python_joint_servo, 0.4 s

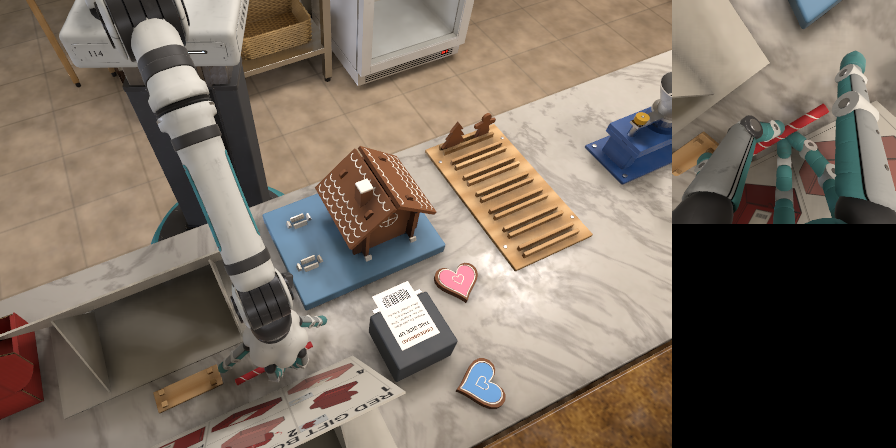R joints -26 72 60 0 47 -1, 665 303 40, 0 0 -100, 89 46 0, 8, tips 0 -13 146, 96 -31 143, 7 10 146, -7 10 146, -100 -32 140. Torso joints 858. Base. Camera 964 413 927, -55 -1 -83, 0 100 -2
arm.servo_j([-0.461, 1.256, 1.054, 0.006, 0.825, -0.019])
arm.gripper.move(0.008)
arm.move_thumb(0.000, -0.013, 0.146)
arm.move_index(0.096, -0.031, 0.143)
arm.move_middle(0.007, 0.010, 0.146)
arm.move_ring(-0.007, 0.010, 0.146)
arm.move_little(-0.100, -0.032, 0.140)
torso.move(0.858)
base.move(0.000, 0.000, 0.000)

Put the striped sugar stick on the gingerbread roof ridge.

arm.servo_j([-0.461, 1.247, 1.059, 0.006, 0.832, -0.019])
arm.gripper.move(0.000)
arm.move_thumb(0.000, -0.004, 0.141)
arm.move_index(0.100, -0.032, 0.140)
arm.move_middle(0.003, 0.004, 0.142)
arm.move_ring(-0.004, 0.003, 0.142)
